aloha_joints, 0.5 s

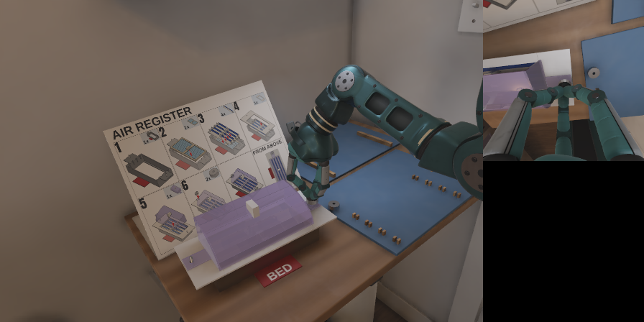R joints -6 -7 114 34 -81 130, 364 100 88, -1 5 -100, -51 -86 -4, 0, tips 0 -8 150, 6 4 150, -4 3 151. Torso joints 803. Base. Camera -157 422 525, 83 -27 -49, -37 -92 -12
[-0.109, -0.125, 1.986, 0.593, -1.418, 2.267, 0.00, 0.000, -0.008, 0.150, 0.006, 0.004, 0.150, -0.004, 0.003, 0.151, 0.803, 0.000, 0.000, 0.000]

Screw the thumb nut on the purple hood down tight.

[-0.065, 0.016, 1.799, 0.771, -1.845, 1.629, 0.06, 0.000, 0.001, 0.143, -0.011, -0.007, 0.138, 0.014, -0.008, 0.138, 0.803, 0.000, 0.000, 0.000]
